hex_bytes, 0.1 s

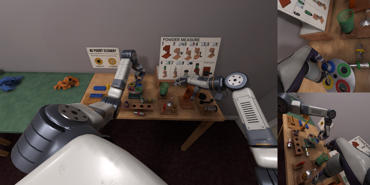R 242 429 412, -26 94 22, -71 -34 62, 96, tips 15 -12 123, 21 106 124, 4 106 125, -13 107 122, -28 104 102. L 1 539 633, -17 98 -12, -78 -20 -59, 11, tips 14 -29 124, 15 -65 125, 6 -45 63, -10 -42 56, -22 -41 51. Base. Head 42 47. Camera 1484, 0 73 68, 100 0 0

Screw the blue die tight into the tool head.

8008008008008008000008008008008008008008008008008008008008008008008008008007F277EA79FFF800800800800800800800800800800800800800800800800800800800800
